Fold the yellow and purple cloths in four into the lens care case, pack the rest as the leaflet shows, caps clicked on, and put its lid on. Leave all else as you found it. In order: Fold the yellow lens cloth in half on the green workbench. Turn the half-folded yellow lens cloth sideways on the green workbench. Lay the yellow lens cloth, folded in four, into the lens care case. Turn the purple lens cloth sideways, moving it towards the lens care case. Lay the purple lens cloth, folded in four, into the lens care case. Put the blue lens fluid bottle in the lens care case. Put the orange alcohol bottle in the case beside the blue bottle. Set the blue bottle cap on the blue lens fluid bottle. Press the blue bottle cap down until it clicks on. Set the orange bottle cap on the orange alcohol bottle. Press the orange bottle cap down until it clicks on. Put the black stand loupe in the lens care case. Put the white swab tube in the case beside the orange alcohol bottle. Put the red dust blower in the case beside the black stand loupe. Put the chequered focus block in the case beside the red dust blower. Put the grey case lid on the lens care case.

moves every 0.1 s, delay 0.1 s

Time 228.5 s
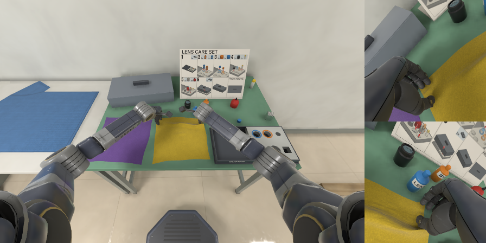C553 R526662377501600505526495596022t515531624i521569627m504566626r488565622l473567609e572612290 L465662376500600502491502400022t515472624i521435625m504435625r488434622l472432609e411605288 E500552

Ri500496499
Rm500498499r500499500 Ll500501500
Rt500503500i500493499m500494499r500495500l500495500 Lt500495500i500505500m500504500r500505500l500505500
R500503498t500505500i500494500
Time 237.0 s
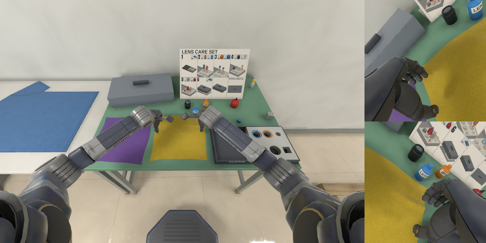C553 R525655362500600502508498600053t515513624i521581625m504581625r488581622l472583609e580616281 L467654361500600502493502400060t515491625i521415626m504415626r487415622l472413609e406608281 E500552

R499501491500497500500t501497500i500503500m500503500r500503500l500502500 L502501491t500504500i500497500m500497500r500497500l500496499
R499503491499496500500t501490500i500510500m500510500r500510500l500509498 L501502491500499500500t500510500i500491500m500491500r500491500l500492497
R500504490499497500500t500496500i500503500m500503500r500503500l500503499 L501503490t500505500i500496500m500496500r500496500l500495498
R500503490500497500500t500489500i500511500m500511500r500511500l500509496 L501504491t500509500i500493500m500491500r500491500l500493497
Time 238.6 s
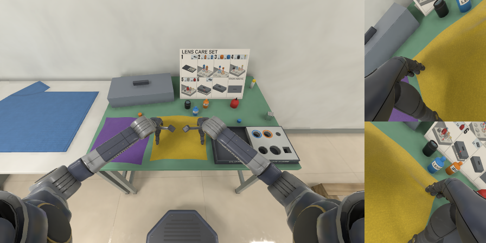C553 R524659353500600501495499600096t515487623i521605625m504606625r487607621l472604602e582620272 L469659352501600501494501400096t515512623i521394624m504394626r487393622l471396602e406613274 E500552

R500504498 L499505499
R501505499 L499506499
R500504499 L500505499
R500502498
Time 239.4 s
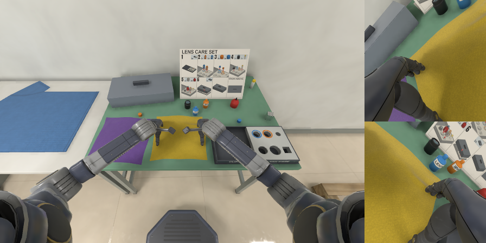C553 R524661352500600501495499600096t515487623i521605625m504606625r487607621l472604602e582621271 L468661352500600501494501400096t515512623i521394624m504394626r487393622l471396602e407614273 E500552

R500504500 L500502498
R500505500 L500502499
R500504499
L501501499m500500499
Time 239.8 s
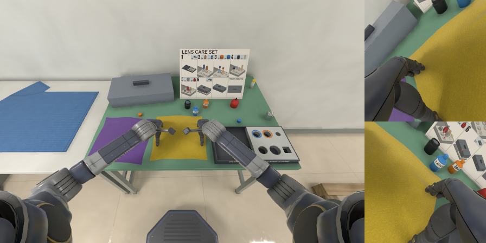C553 R524662353499600502495498600096t515487623i521605625m504607625r487607621l472604602e582622270 L468662352500600501494501400096t515512623i521394624m504394626r487393622l471396602e407615273 E500552

R500504499 L501502500
Rt501501501
L500502499m501500500
Rt500511502i500495501m500495500r500495500l500497502 Lt500495501i500509501m501506500r500505500l501503502
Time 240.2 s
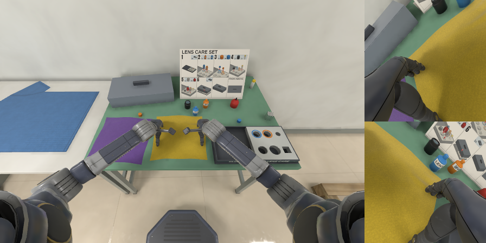C553 R524662353499600502495498600096t515487623i521605625m504606625r487607621l472604602e582622270 L468663352500600502494502400096t515513623i521394624m503393625r487393622l471396602e407615273 E500552

R500503498t500505502
Rt500507501i500496500m500494500r500495500l500497502 Lt500493502i500507501m500507501
Rt501509501i500500499m500494500r500495500l500496502 L500502500t500491501i500506500m500507501r500504499l500502501
Ri500501499m500494500r500495500 Lt500491501i500506500m500507501l500502501
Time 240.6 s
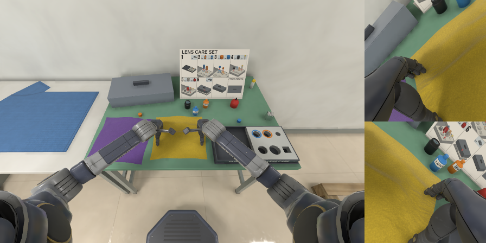C553 R524662353499600502495498600093t514491623i521598627m504601625r487601621l472601604e581622271 L468662353500600502494502400093t515509624i521404625m504399625r487399622l472399604e407615273 E500552

Rt501509501m500494500r500495500l500497502 L500503499r500504500
Rt500508501i500502499m500494501r500495500 Lt501493500i500505500m500506500r500506500
Rt500508501m500494501r500495500l500498501 L500503499t501493500i500506500m500506500l500501501
Ri500507498m500495500r500495500l500495502 Lt501492500i500506500m500506500r500505500
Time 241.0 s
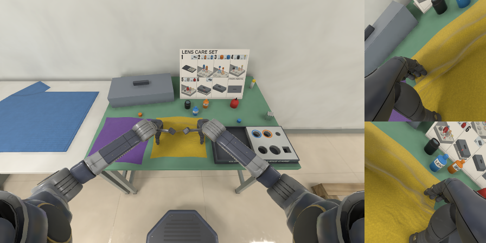C553 R524662353499600502495498600084t515497624i521597627m504595625r487595621l472597606e582622271 L468662353500600502494502400081t514503624i521410625m504404625r487404622l472401605e407615274 E500552

Rt501507501m500495500r500495500l500495502 Lt500492500i500506500m500506500r500505500l500502501
Rm500495500r500495500l500495502 Lt500492500i500506500m500506500r500505500l500504502
Rt501506500m500495500r500495500l500494501 Lt500492500i500506500m500505500r500505500l500505502
Rm500495500r500495500 L500502499t501493501i500505500m500505501r500505500
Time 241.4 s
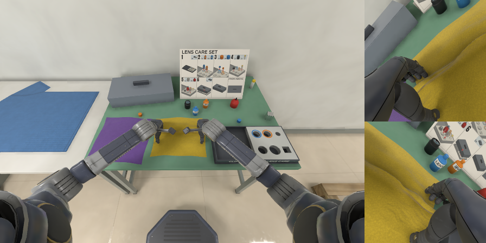C553 R524662353499600502495498600082t514499624i521602625m504590625r488588621l472589609e581621271 L468662353500600501494501400066t514496624i521417625m504411625r487411621l472405607e407615274 E500552

Rt501506500m500495500r500495500l500496500 Lt501492501i500505500m500505501r500505500l500504501
R500503499t501507500m500495500r500495500l500496500 Li500505500m500505500r500505500l500508501
Rt501508500m500495500r500495500l500496500 L499503500i500505500m500505500r500505500l500508501
Rt500508501m500495501r500495500l500496500 Li500505500m500505500r500505500l500507501
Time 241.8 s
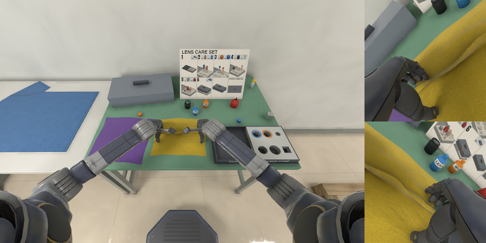C553 R524662353499600501495498600076t515502624i521602625m504585625r488582621l473583609e582621271 L469662352500600501494501400058t514492624i521423625m504416625r487416621l473413609e407615274 E500552

Rt500508501m500495501r500495500l500496500 L500502500501500500500i500505500m500505500r500505500l500506500
Rm500495500r500495500l500496500 Lt501495500i500504500m500505500r500505500l500505500
Rm500495500r500495500l500496500 Lt501500500i500504500m500505500r500505500l500505500
Rm500495500r500495500l500496500 Li500504500m500505500r500505500l500505500
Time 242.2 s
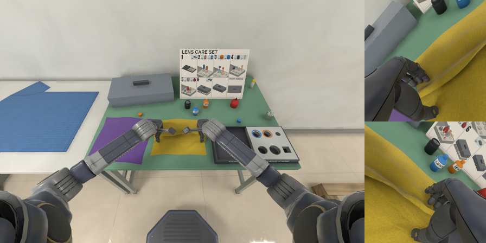C553 R524662353499600501495499600069t514506624i521602625m504579625r488576621l472578609e582621271 L469662353500600501494501400051t514491624i521428625m504422625r487423621l473420609e407615274 E500552

R501503500m500495500r500495500l500496500 Li500504500m500505500r500505500l500505500
Rm500495500r500495500l500496500 Li500504500m500505500r500505500l500505500
Rt501505500m500495500r500495500l500496500 Li500504500m500505500r500505500l500505500
Rt501500500m500495500r500495500l500495500 Li500504500m500505500r500505500l500505500
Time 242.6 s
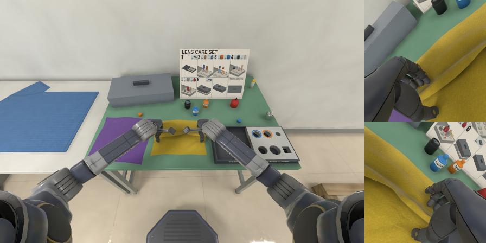C553 R524662353499600501495499600066t514507624i521602625m504573625r488570621l472573609e582621271 L469662353500600501494501400046t514492624i521433625m504428625r487429621l472426609e407615274 E500552

Rm500495500r500495500l500495500 Li500504500m500505500r500505500l500505500
Rm500495500r500495500l500495500 Li500504500m499505500r500505500l500505500
Rm500495500r500495500l500495500 Li500505500m499505500r500505500l500505500
Rm500495500r500495500l500494500 Li500505500m500505500r500505500l500505500
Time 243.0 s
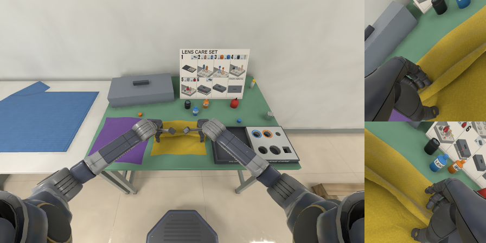C553 R524662353499600501495499600063t515507624i521602625m504567625r488564621l472567609e582621271 L469662352500600502494502400041t514492624i521438625m504434625r487435622l472433609e407615273 E500552

Rm500495500r500495500l500494500 Li500505500m500505500r500505500l500505500
Rm500495500r500495500l500494500 Li500505500m500505500r500505500l500505500
Rm500495500r500495500l500494500 Li500505500m500505500r500505500l500505500
Rm500495500r500495500l500494500 Li500505500m500505500r500505500l500505500
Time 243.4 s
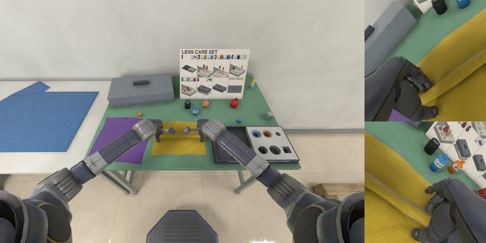C553 R524662353499600501495499600060t515507624i521602625m504561625r488558622l472560610e582621271 L469662353500600502494502400035t515492624i521444625m504440625r487441622l472439609e407615273 E500552

Rm500495500r500495500l500494500 Li500505500m500505500r500505500l500505500
Rm500495500r500495500l501494500 Li500505500m500505500r500505500l500505500
Rm500495500r500495500l501494500 Li500505499m500505500r500505500l500505500
Rm500495500r500495500 Li500504499m500505500r500505500l501505500
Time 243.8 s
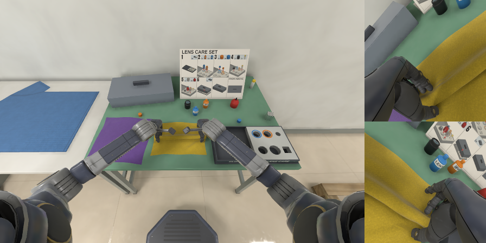C553 R524662353499600501495499600057t515507624i521602625m504554625r488552622l472552610e582621271 L469662353500600502494502400028t515492624i521450625m504447625r487447622l472445609e407615273 E500552

Rm500495500r500496500 Lm500505500r500505500l501505500
Rm500495500 Lt501494500i500499500m500502500
Rt500506500i500501500m500501500r499506501l498504500 Lt501476498i499506498m500503499
Rt501520499i500493502m500498499r500524500l499523500 Lt503462493i498513494m501506497
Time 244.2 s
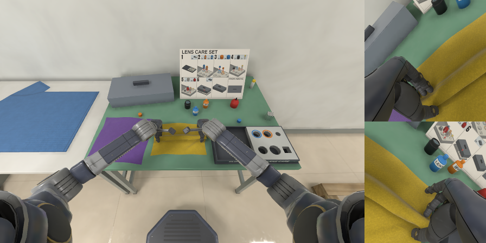C553 R524662353499600501495499600053t515507624i521602625m504548625r488547622l473549610e582621271 L469662352500600502494502400022t515490624i521454624m504452625r487453622l473451609e407615273 E500552

Rt502533495i500485503m500495497l500523500 Lt504455487i498516491m501510495
Rt504541490i500479503m501490495r501515499l502516499 L499501500t504467488m501509496
Rt503532490i500481500m501490496r500501499l501502499 L499502499t504469488
Ri500483499r500495500l500495500
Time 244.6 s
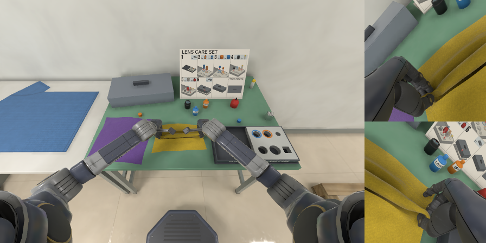C553 R524662353499600502495498600014t518538620i521589628m505545623r488570622l473571609e582622270 L468662352500600502494502400000t516469623i521455624m504456623r487453622l473451609e407615273 E500552

Ri500487498r500494500l500495500
Rt498508497i500491498r500493500l500494500 L500503499t503471488
Rt498511496i500487496r500488500l500489500
Rt498510497l500490500
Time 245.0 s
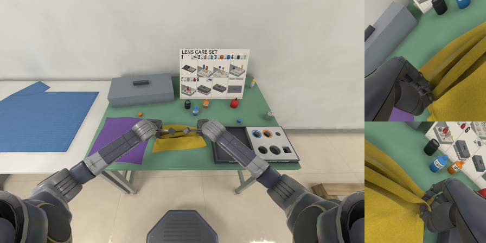C553 R524662353499600503495497600000t521552615i521575626m505541622r487562622l472564609e582622270 L469662352500600502494502400000t516467623i521454624m503457623r487453622l473451609e407615273 E500552

hold
Rt498507497r500496500l501496500
Ri500495499
Rl500498500
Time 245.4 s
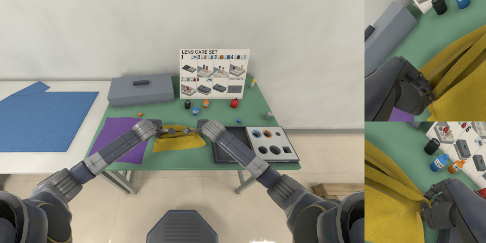C553 R524662353499600502495498600000t521556615i521569624m505541622r487552622l473554610e581622270 L469662352500600502494502400000t516467623i521453624m503457624r487453622l473451609e407615273 E500552

hold
R501499499t498506497 L499501499
R501496499 L499498500
R501492500 L499494500
R501489500500500499500r500499500 L500490500500500500500
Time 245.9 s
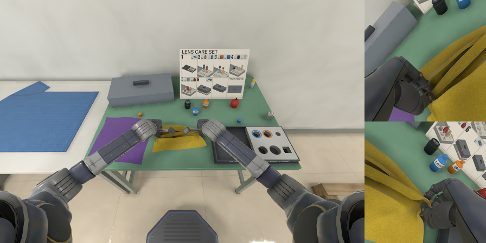C553 R524661352499600502495498600000t521557615i521570624m505541622r487552622l472554610e582622270 L468661352500600502494502400000t516467623i521453624m503457624r487453622l473451609e407615273 E500552

R501487499 L499488499
R500485499 L500486499
R500485500 L500486500
R501486500 L500487501
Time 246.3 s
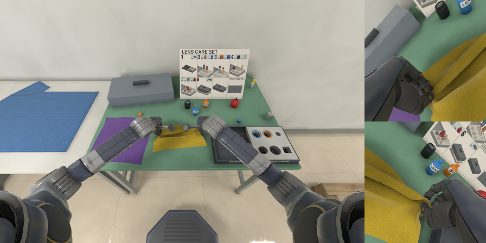C553 R524655353500600502495498600000t521557615i521570624m505541622r487551622l472554610e582620272 L468656352500600502494502400000t517466623i521453625m503457624r487453622l473451609e406614274 E500552

R501487500 L499486501
R500486500 L500486501
R500486501 L500486501501500500500e497493507
R500486501t498506497 L500486501
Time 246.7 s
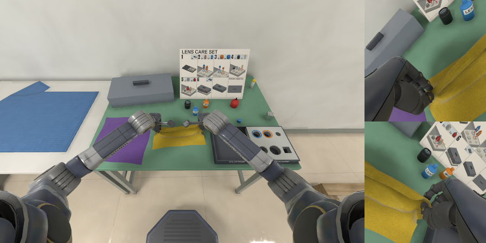C553 R524649353500600502495498600000t521557615i521570624m505541622r487551622l472554610e582619274 L468650353500600502494502400000t517466623i521453625m503457624r487453622l473451609e406612276 E500552

R501486501501500500500e503493509 L500487501
R501486501 L500487502
R500487502 L500487502
R500486502i500494499l500499500 L500486502501500500500
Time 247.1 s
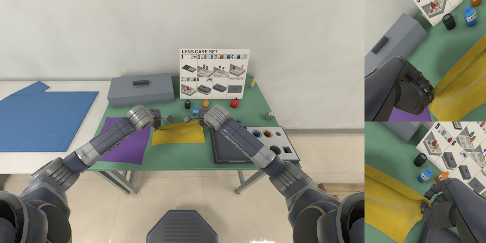C553 R524643354500600503495497600000t521557615i521570624m505541622r487551622l472554610e584615278 L468643354500600503494503400000t517466623i521453625m503457624r487453622l473451609e405608280 E500552

R500486502 L500486502
R500486502501500500500 L500486502
R500486503 L500486502
R500487503t498507496 L500486503501500500500
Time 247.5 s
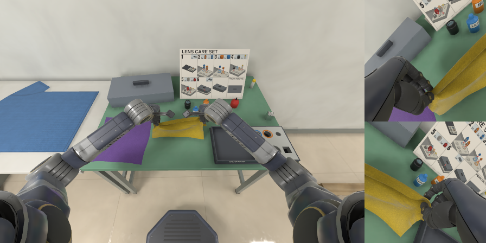C553 R524637356500600504495496600000t521557615i521570624m505541622r487551622l472553610e584613282 L468637356500600503494503400000t517466623i521453625m503457624r487453622l473451609e405606282 E500552

R501487503 L500486504
R501486504501500500500 L500487503e499490508
R500487504 L500487503
R500488503i499493498 L500488503501500500500
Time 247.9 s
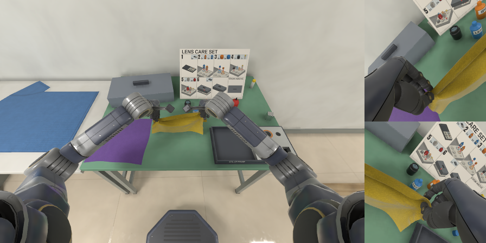C553 R524631358500600504495496600000t521557615i521570624m505541622r487551622l472553609e584610285 L468632358500600504494504400000t517466623i521453625m503457624r487453622l473451609e404603285 E500552

R500490502 L500490502
R501493502 L500492502
R501496500
R500498499
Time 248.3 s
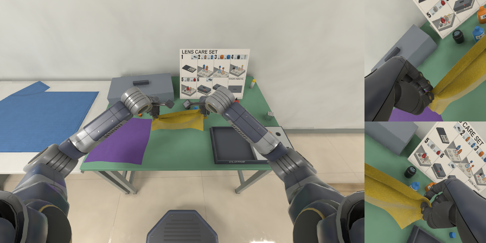C553 R524628359500600504495496600000t521557615i520570624m505541622r487551622l472553609e583609286 L468628359500600505494505400000t517466623i521452625m503457624r487453622l473451609e405602286 E500552

R500499499
hold
hold
L500499499
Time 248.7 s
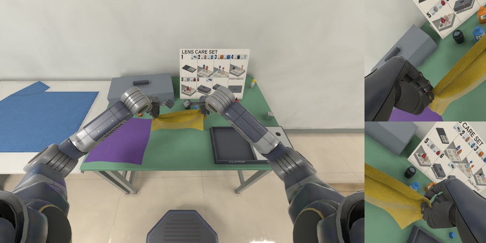C553 R524628359500600504495496600000t521557615i520570624m505541622r487551622l472553610e583609287 L468628359500600505494505400000t517466623i521452625m503457624r487453622l473451609e405601286 E500552

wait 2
B499500500
B491500500
B476500500
B461500500
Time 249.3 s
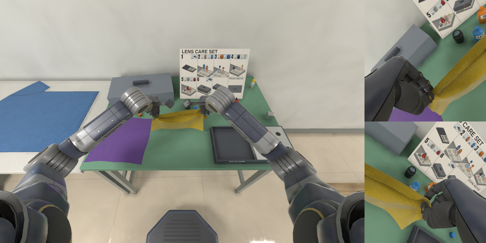C553 R524629358500600504495496600000t521557615i520570624m505541622r487551622l472553610e583609282 L468629358500600504494504400000t517466623i521452625m503457624r487453622l473451609e404601282 E500552

B452500500
B452500500
B460500500
B474500499
